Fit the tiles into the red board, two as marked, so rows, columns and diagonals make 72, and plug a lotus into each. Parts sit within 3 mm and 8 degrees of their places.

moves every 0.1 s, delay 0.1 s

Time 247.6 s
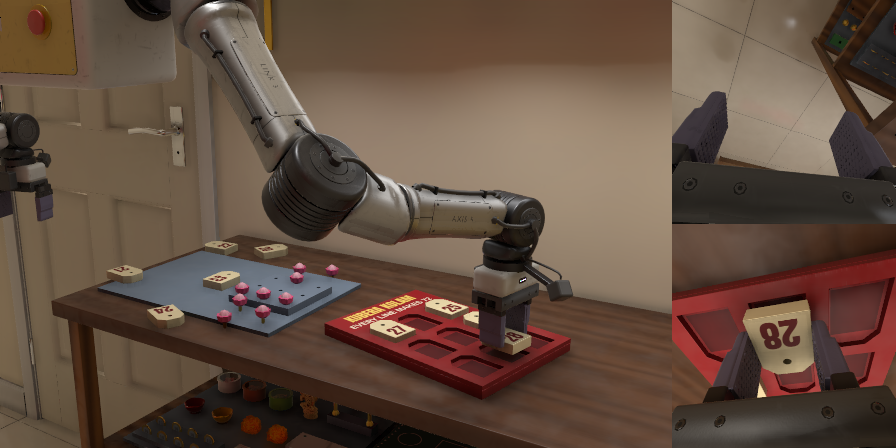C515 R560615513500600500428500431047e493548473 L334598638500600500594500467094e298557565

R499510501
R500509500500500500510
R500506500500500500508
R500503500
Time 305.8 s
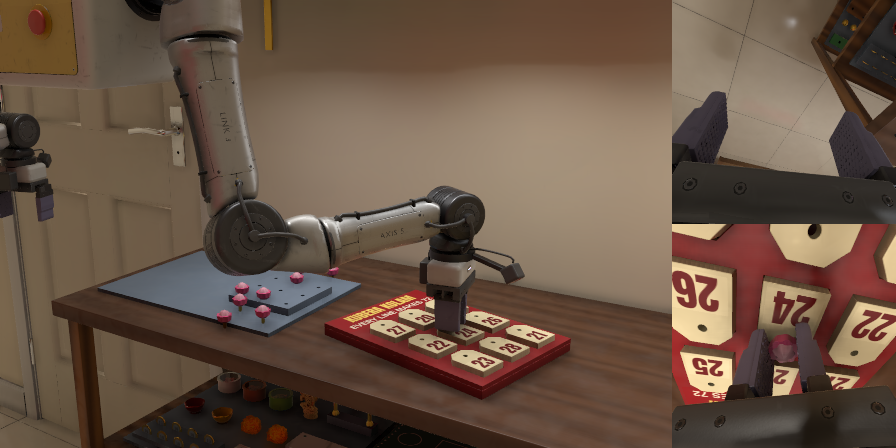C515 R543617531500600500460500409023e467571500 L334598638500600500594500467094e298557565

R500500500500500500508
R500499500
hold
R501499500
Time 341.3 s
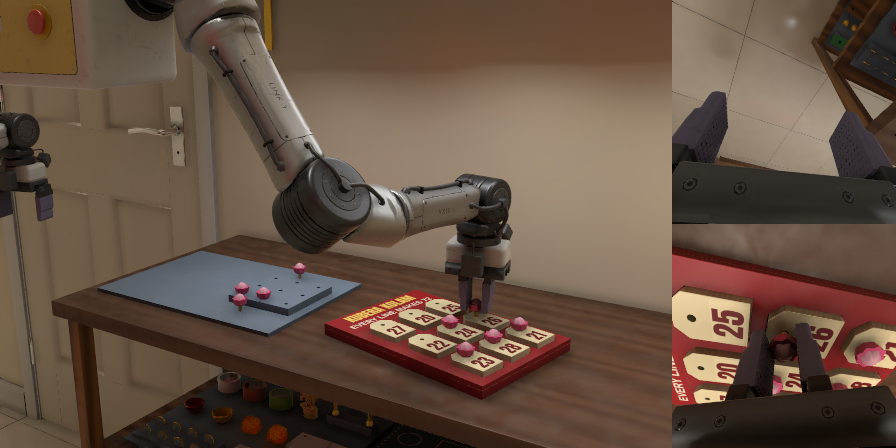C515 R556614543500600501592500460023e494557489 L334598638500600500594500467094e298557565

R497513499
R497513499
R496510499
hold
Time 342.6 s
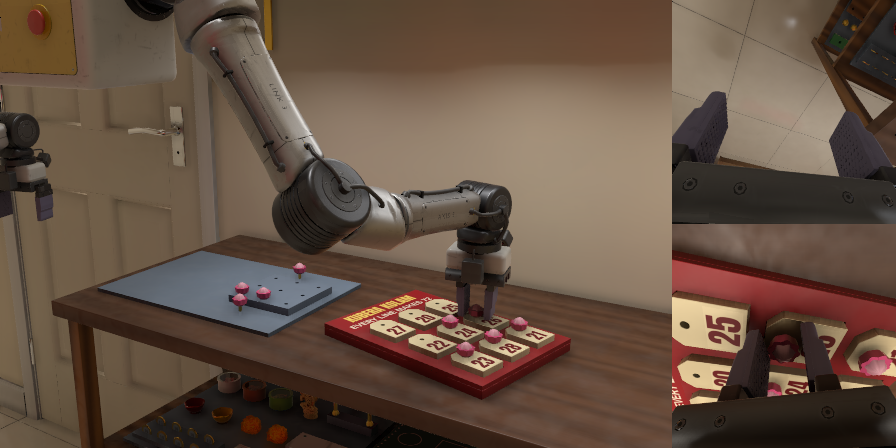C515 R556617542500600501592500460031e494558490 L334598638500600500594500467094e298557565

hold
R499487501
R495475504500500500505
R482478516
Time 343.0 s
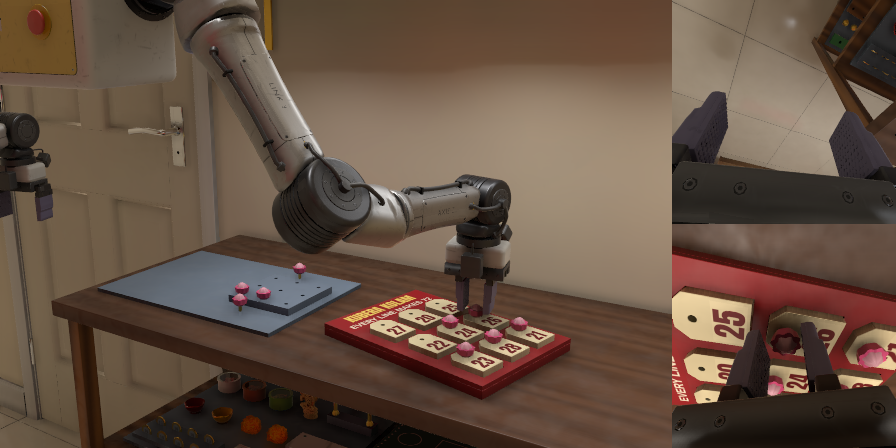C515 R555613543500600501592500460031e494557489 L334598638500600500594500467094e298557565

R468488528500501500500e486511507
R459496535500502500500
R458499537
R460500536500501500500
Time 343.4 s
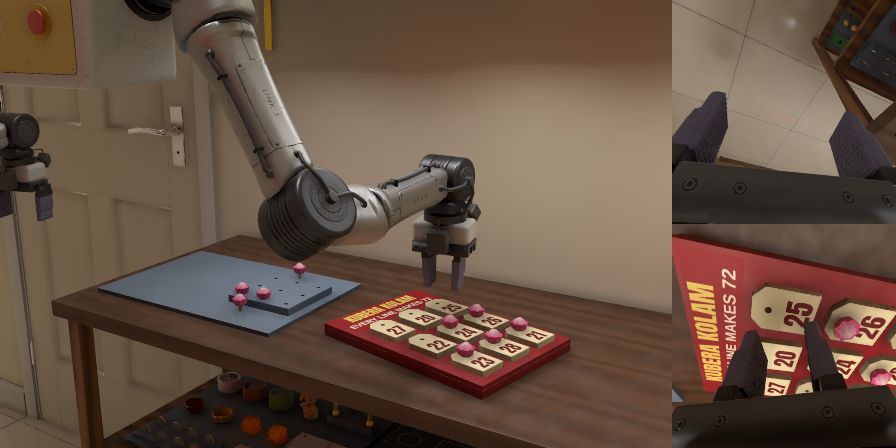C515 R539608557501600500591500458036e488562492 L334598638500600500594500467094e298557565

R461500535500502501500
R461501535500502501500
R460501536
R460500536500501500500
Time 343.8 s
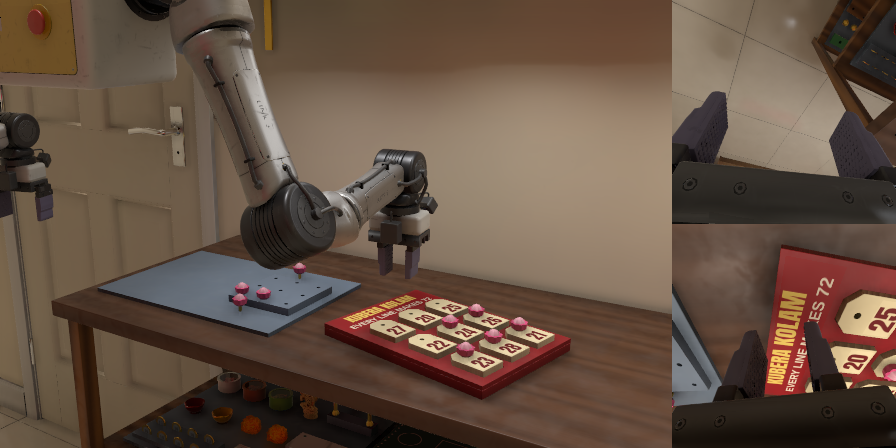C515 R521608572500600500590500456036e481568501 L334598638500600500594500467094e298557565

R460500535500502500500
R460500535e479512528
R460500535500501500500
R460500536500502501500
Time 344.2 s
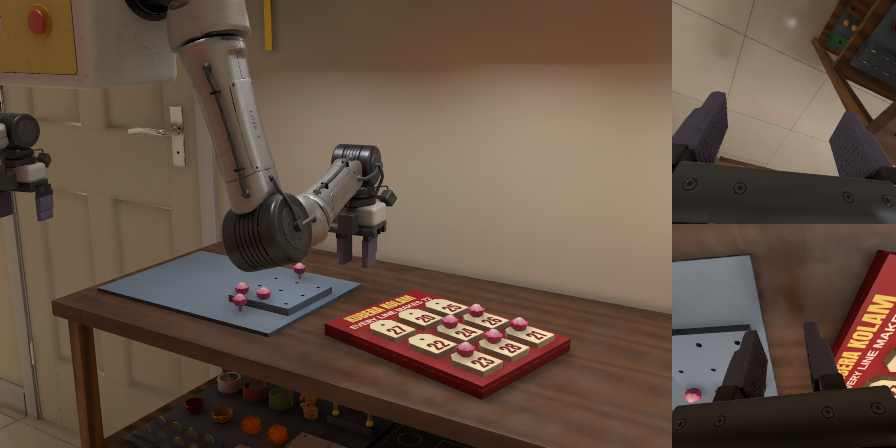C515 R506608585500600500589500454036e475572509 L334598638500600500594500467094e298557565

R461501535
R461501535500501500500
R462503533500501500500
R469506527500501500500
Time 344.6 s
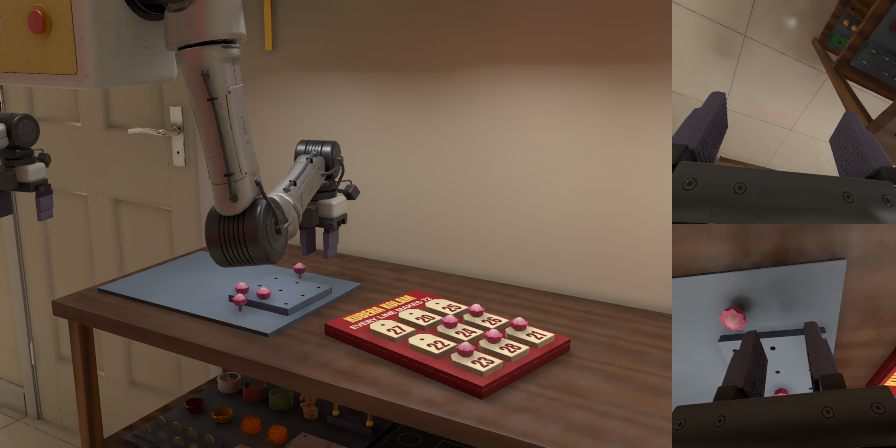C515 R488608601500600500588500452036e466575522 L334598638500600500594500467094e298557565

R479507519
R490505509
R497502502
hold
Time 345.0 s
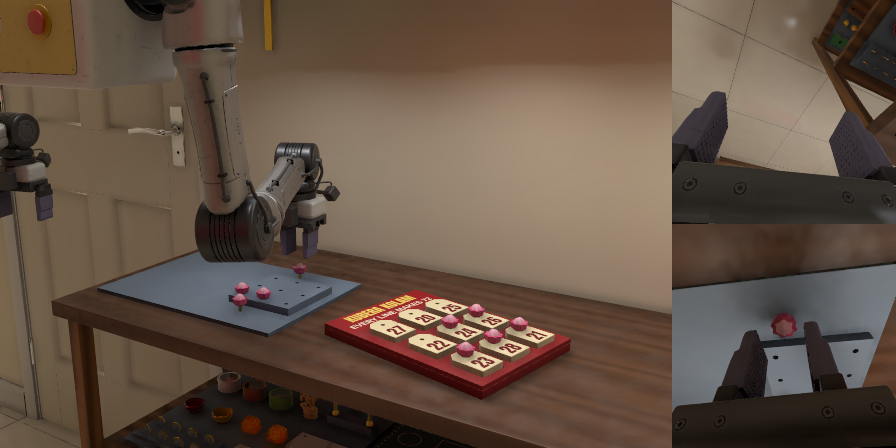C515 R480610607500600500587500451036e461576529 L334598638500600500594500467094e298557565

hold
R500510500
R500518500
R500519499
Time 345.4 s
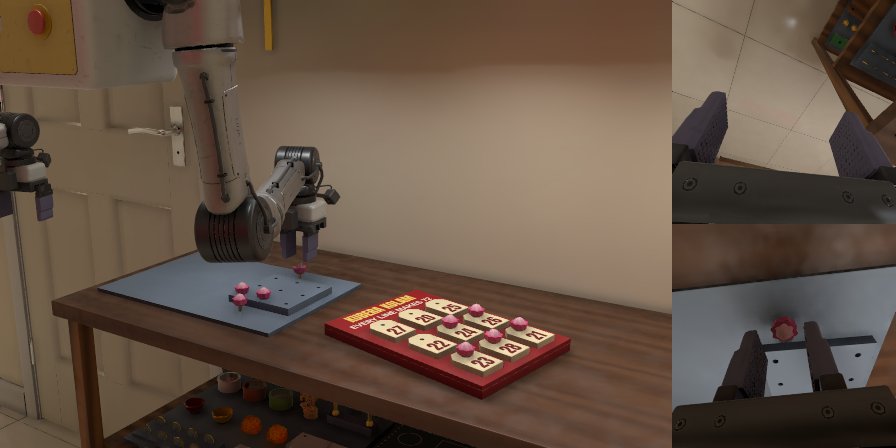C515 R480613607500600500587500452036e460576529 L334598638500600500594500467094e298557565

R500515499501500500477
R500510500
R500504500
R500501500
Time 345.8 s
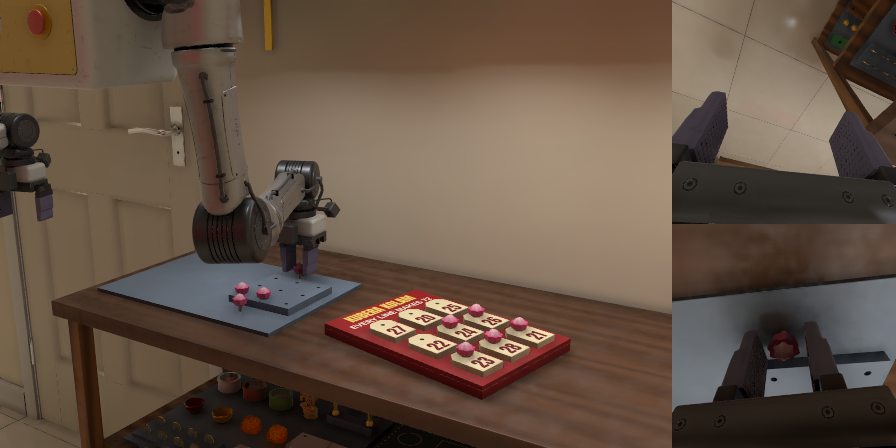C515 R480619607500600500587500451032e460576528 L334598638500600500594500467094e298557565

hold
hold
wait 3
R501487500
R502474497
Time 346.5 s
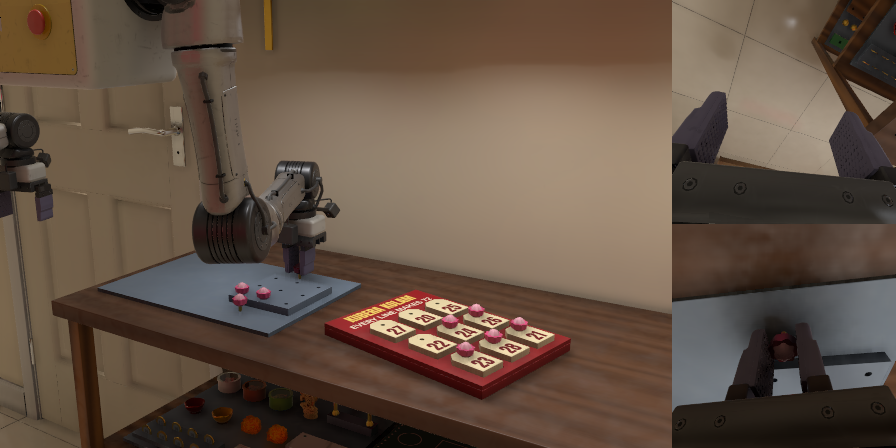C515 R480619607500600500587500452023e460576528 L334598638500600500594500467094e298557565

R508467487500499500500
R514468475
R520479464499499500500
R523491457499498500500
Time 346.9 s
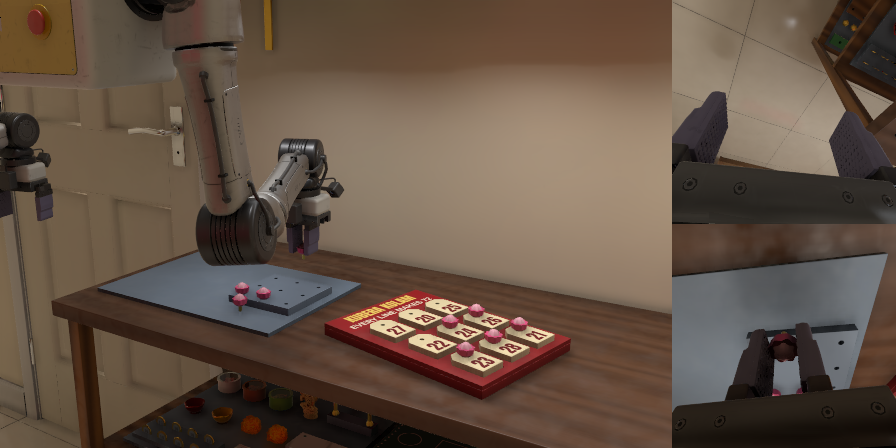C515 R484605600500600501588500452023e464575520 L334598638500600500594500467094e298557565

R525498454
R525500454500499500500
R525501455500499500500
R525501455500499500500
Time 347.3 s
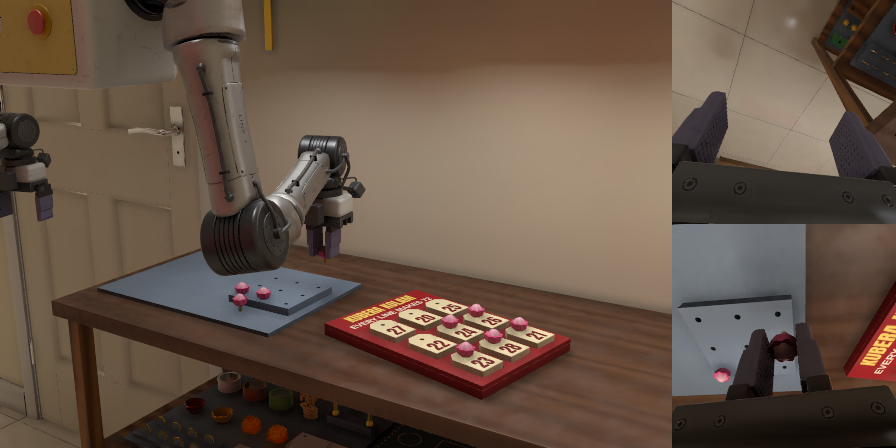C515 R494604582500600500589500454023e467573507 L334598638500600500594500467094e298557565

R525500455500499500500
R525500455500499500500
R525500456500499500500e503484465
R525500455499498500500e502483467
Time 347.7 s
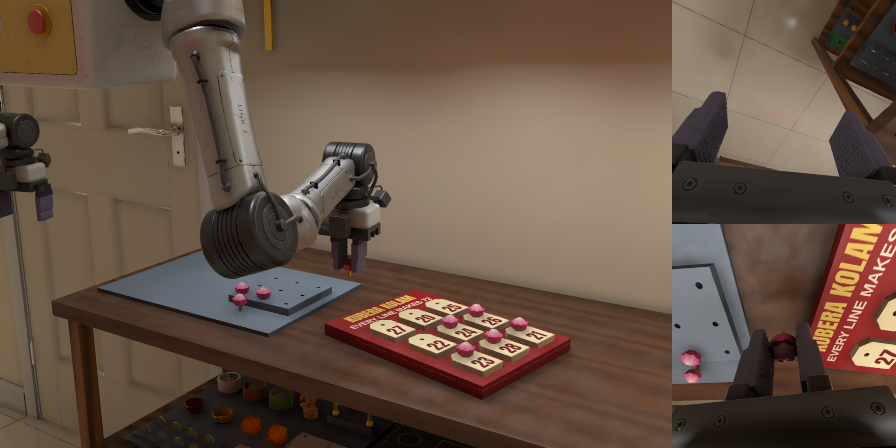C515 R506604563500600501590501456023e471567489 L334598638500600500594500467094e298557565

R525500455
R525500455500499499500
R525501456
R525503456500499500500
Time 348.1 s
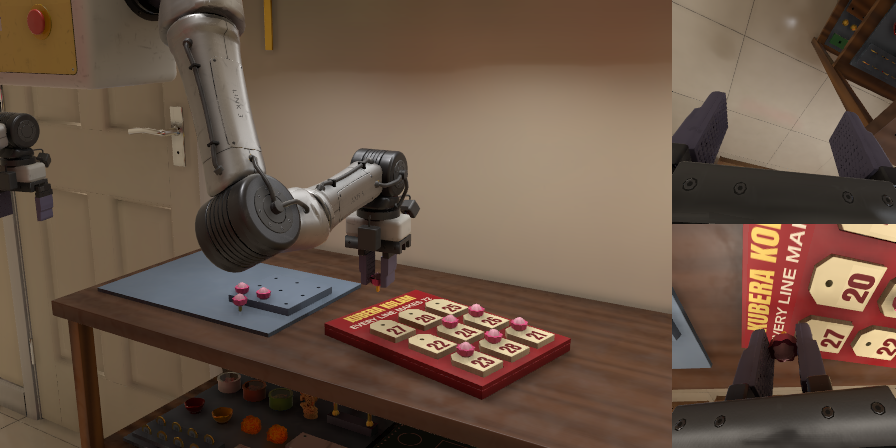C515 R518604541500600501591500458023e472556472 L334598638500600500594500467094e298557565

R524509457
R522514460500499500500
R517517469
R511516480
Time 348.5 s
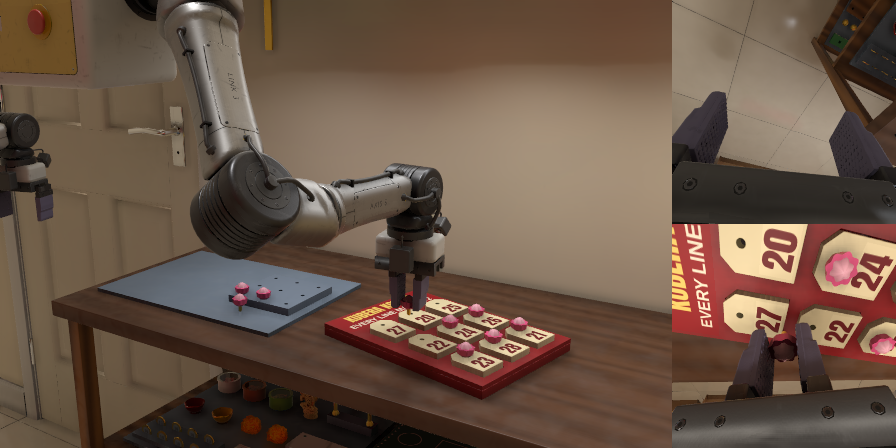C515 R529608523500600501591501459023e473550464 L334598638500600500594500467094e298557565

R505509490
R502503497
hold
R500500501500499500500
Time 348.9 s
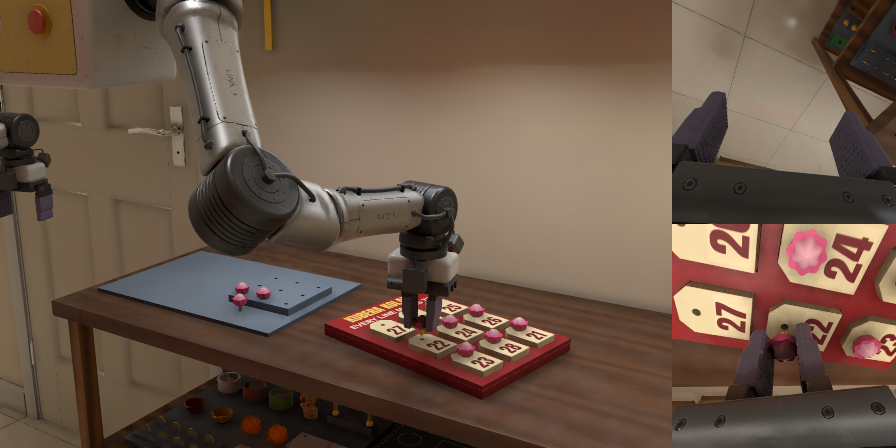C515 R531612519500600501591500459023e473550464 L334598638500600500594500467094e298557565

hold
hold
R500502500
R500505500
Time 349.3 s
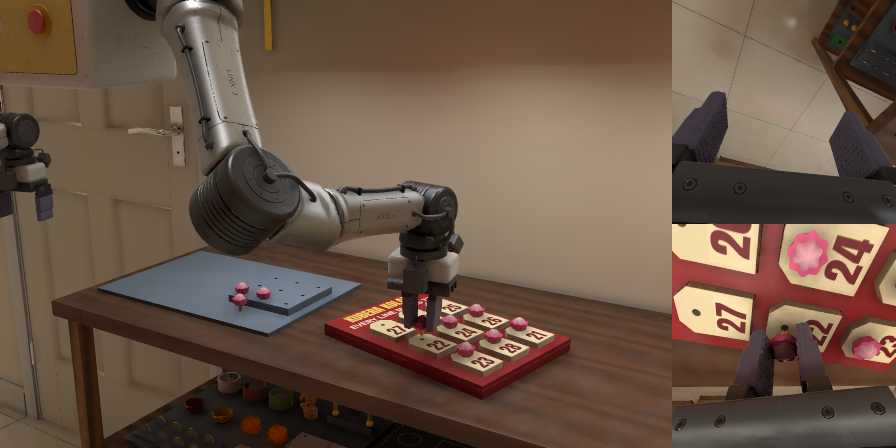C515 R531612519500600501592500460023e473550464 L334598638500600500594500467094e298557565

R500506500
R499506500
R499507500
R498509500
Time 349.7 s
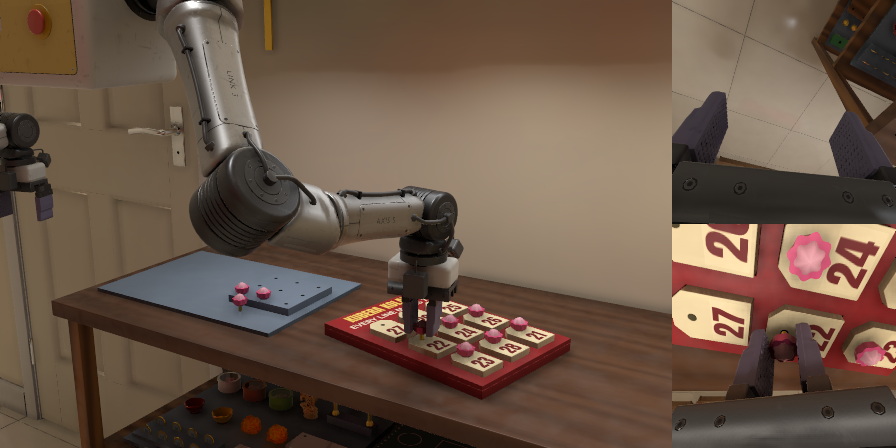C515 R531614519500600501592500460023e473550464 L334598638500600500594500467094e298557565

R497513500
R496514500
R495512500
hold
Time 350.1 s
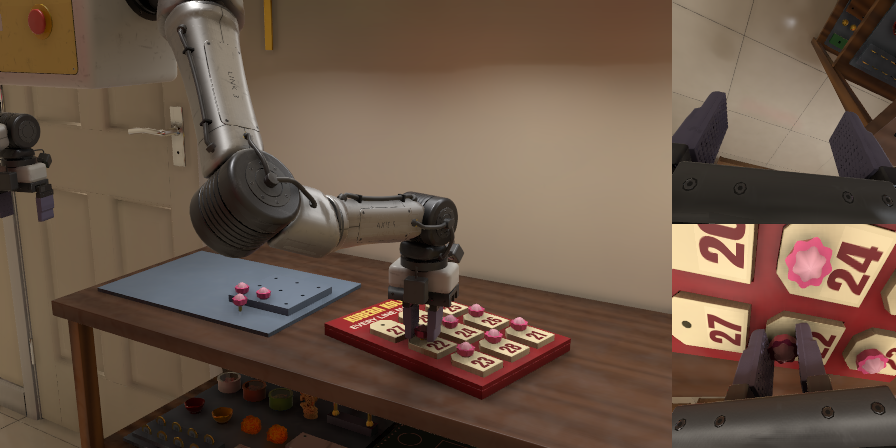C515 R531617519501600501592500460023e472551465 L334598638500600500594500467094e298557565

R497504499e497503502
R498500499500500501510
R499499499500500501508
hold
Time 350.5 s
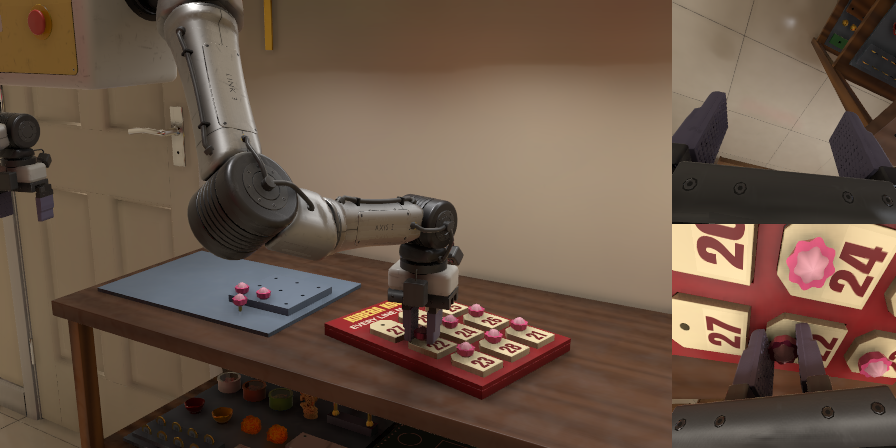C515 R531617519500600501592500460023e472552466 L334598638500600500594500467094e298557565

R500499500
hold
hold
hold
hold
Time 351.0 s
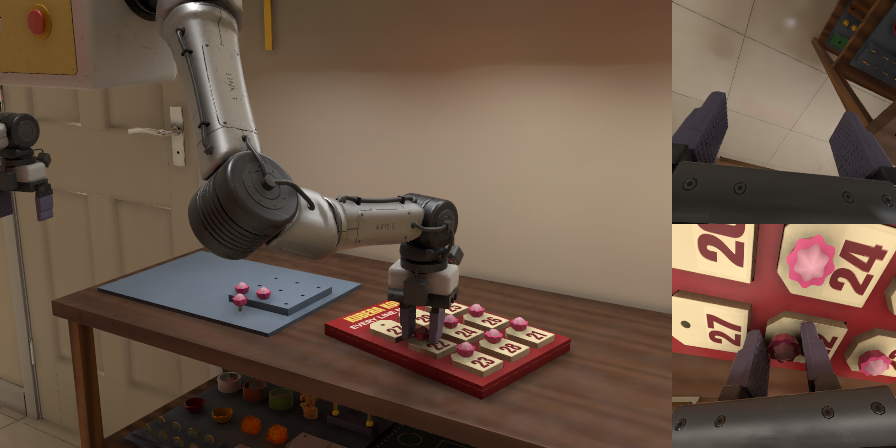C515 R531617519500600501592501460031e472552465 L334598638500600500594500467094e298557565

hold
R498487501
R494475504500502500505
R480478512499506500500
R464487522500510500500
